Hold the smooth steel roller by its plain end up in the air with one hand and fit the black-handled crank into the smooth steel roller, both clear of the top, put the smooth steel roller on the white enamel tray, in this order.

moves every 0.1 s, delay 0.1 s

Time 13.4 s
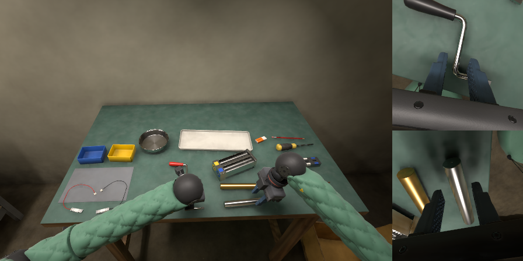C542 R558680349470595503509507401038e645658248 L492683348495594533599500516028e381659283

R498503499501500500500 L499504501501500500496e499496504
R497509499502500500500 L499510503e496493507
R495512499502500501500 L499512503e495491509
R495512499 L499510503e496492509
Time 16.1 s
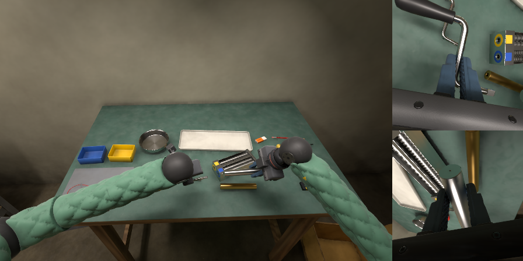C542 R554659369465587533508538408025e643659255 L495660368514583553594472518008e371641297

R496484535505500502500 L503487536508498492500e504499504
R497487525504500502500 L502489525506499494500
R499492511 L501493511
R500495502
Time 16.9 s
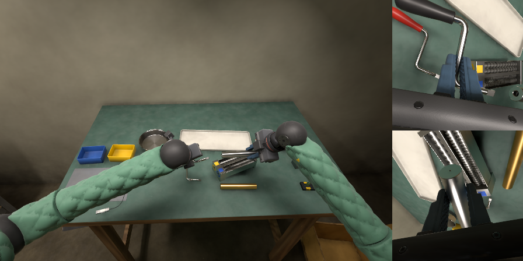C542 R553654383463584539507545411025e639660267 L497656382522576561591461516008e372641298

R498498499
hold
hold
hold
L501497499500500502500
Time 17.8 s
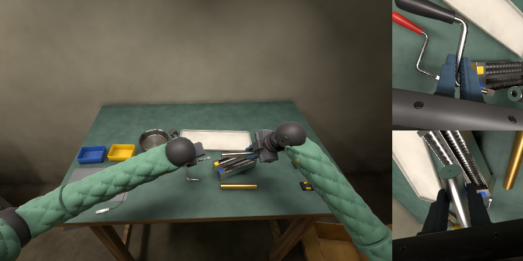C542 R553655383463584539507544411025e639660267 L499654383515578561594470516008e375639302

L509490503498500516500e521473537
L510490502498500514500e518463541
L511490503499501512500e516460539
L512494501499501508500e516470529
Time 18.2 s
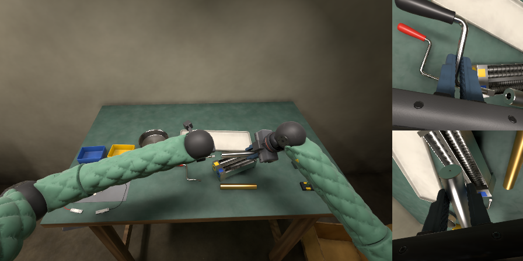C542 R553655383463584539507544411025e639660267 L503652384498581559598490517008e383629316

L511495501499500504500e514480520
L506497499e509491510
hold
hold
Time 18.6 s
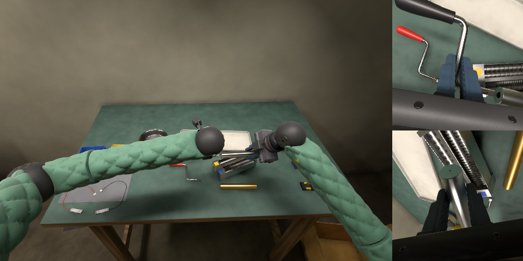C542 R552655383463584539507544411025e638660267 L507650385493581558599496516008e388619325

hold
L503499500e505494506
L508500500500501501500e507489510
L510499500e509488511
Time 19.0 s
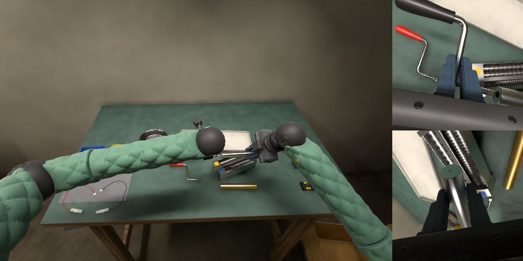C542 R553655383463584539507544411025e639660267 L508651385494581558599496516008e389618326

L510498500e509488511
L510498500e509487511
L510498499e510487511
L510498499e510488510
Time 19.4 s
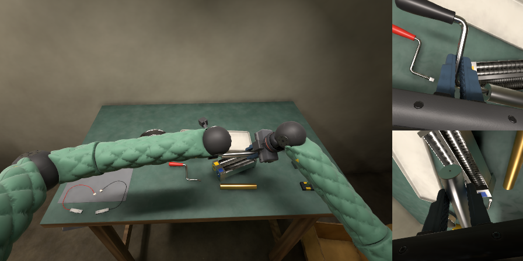C542 R553655383463584539507544411025e638660267 L512651386493581558599497516008e392613330

L509498500e509489509
L506498499e507494506
Le503499502
L500498498
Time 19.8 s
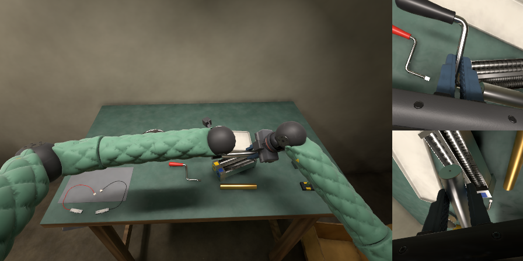C542 R553654383463584539507544411025e639660267 L514651386493581558599498516008e394608334

L499497498
hold
hold
hold
R498499505499499501500 L500500506500500499500
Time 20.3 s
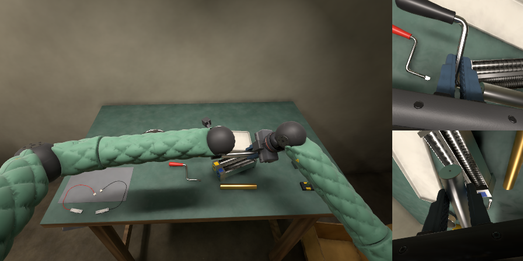C542 R553655383463584539507544411025e639660267 L514651386493581558599497516008e394608333

R497501514498499501500 L499503514498500498500
R495504526496499500500 L497507526496499498500
R495506536495499500500 L497510536495499498500
R494508542494499499500 L497512542494499498500
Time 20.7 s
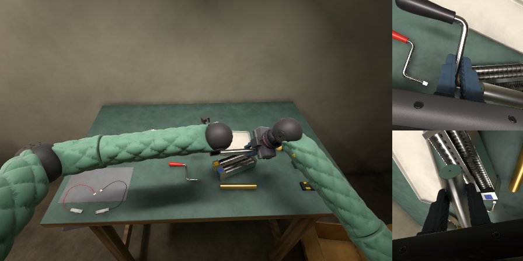C542 R552656389463586536508542409025e636660273 L514653392494583555599497516008e394609334

R494508544493499499500 L497512544494499498500e514498506
R494507545493499499500 L496512544494499497500e516497507
R494507543494499499500 L496512543494499497500
R494509542494499499500 L497514542494499497500
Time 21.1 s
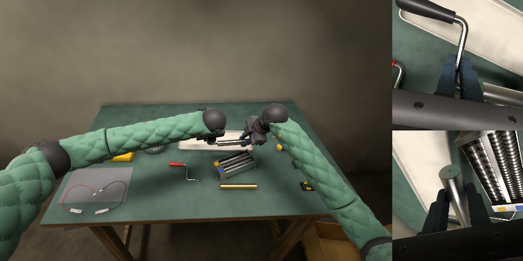C542 R551661408465590527510532406025e629658291 L512660410495588547598496518008e399607335

R494512542494499500500 L497516541494499498500
R494516536494499500500 L497519535495499498500
R495520529495499500500 L498523528496499498500
R496525520497499500500 L499528519497499498500
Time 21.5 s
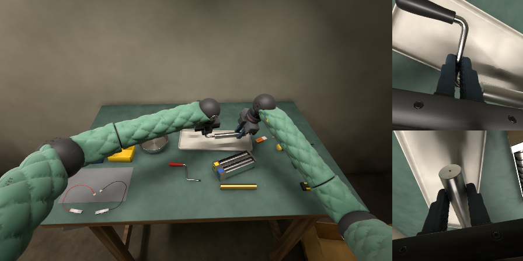C543 R550668425467593517511522403025e621654306 L511668428497593538598495519008e407608337

R496528512498499500500e480503512 L499530512
R497526507e482505508 L500527506499500499500
R497519503 L500520503
R497514500500500501500 L500515500
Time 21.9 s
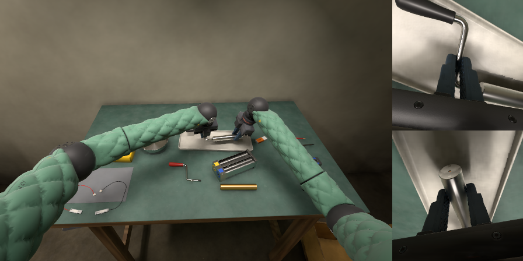C543 R549680432468594513513518402025e615655310 L511681434498594534598495520008e413612336

R497510499 L499511498
hold
R498499499 L500500498
hold
